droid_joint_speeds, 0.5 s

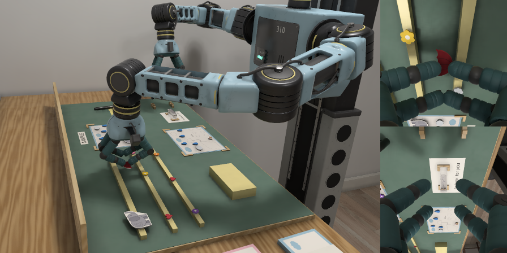R joints 104 92 -99 133 -76 84 40, 337 -278 132, -1 26 -97, -100 0 0, 28, tips 19 -22 131, 19 22 131, -19 22 131, -19 -22 131. L joints 75 24 -77 67 -100 85 42, 574 110 39, 1 -14 -99, 100 1 1, 6, tips 19 12 109, 19 -10 109, -19 -6 108, -19 7 108. Torso joints 635. Base. Camera 737 875 451, -36 -85 -37, -93 37 5

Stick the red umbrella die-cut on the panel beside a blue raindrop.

[0.00, 0.00, 0.00, 0.00, 0.00, 0.00, 0.00, 0.75, 0.000, 0.000, 0.000, 0.000, 0.000, 0.000, 0.000, 0.000, 0.000, 0.000, 0.000, 0.000, -0.10, 0.02, -0.08, 0.92, -0.13, 0.05, 0.89, 1.00, 0.000, 0.000, 0.000, 0.000, 0.000, 0.000, 0.000, 0.000, 0.000, 0.000, 0.000, 0.000, 0.000, 0.000, 0.000, 0.000]
